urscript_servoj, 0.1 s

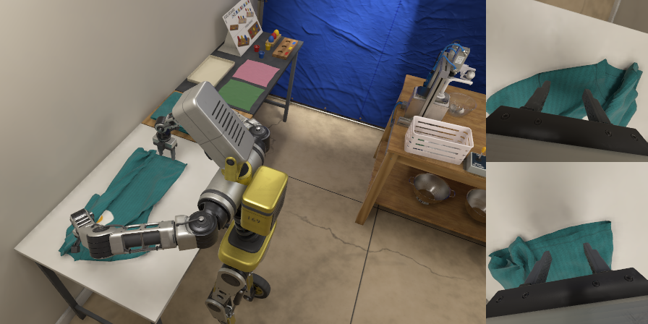R joints 85 31 -123 55 -72 59 -69, 553 -295 56, 0 0 -100, -100 1 0, 62. L joints 88 34 -124 66 -76 57 118, 530 279 56, 1 0 -100, 100 -1 1, 62. Torso joints 485. Base. Camera -274 738 1385, 25 -64 -73, -91 -41 4
servoj([1.4894, 0.5481, -2.1405, 0.9663, -1.2563, 1.0362, -1.2111]) # right
rq_move(111) # right
servoj([1.5314, 0.6017, -2.1668, 1.1546, -1.3268, 0.9899, 2.0536]) # left
rq_move(111) # left
set_torso([0.485])
set_base([0.000, 0.000, 0.0000])

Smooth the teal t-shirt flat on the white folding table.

servoj([1.4574, 0.5347, -2.1363, 0.9376, -1.2565, 1.0190, -1.2215]) # right
servoj([1.4979, 0.5846, -2.1633, 1.1189, -1.3258, 0.9718, 2.0406]) # left
